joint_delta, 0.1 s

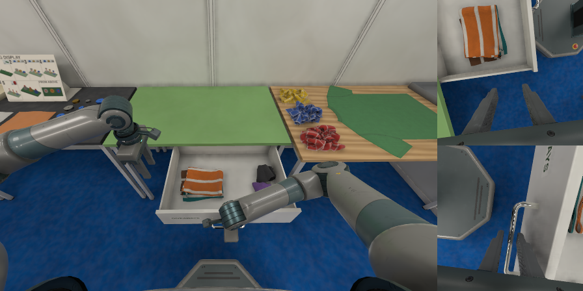R joints 54 21 -109 123 37 -87 20, 338 -41 695, 12 0 -99, 99 2 12, 27. L joints 66 54 -68 128 80 -100 -18, 476 264 953, 1 0 -100, -100 -2 -1, 51. Torso joints 744. Base. Head 0 48. Camera 134 1 1467, 67 0 -75, 0 -100 0

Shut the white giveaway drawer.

R500499501501501498501494 B500500500
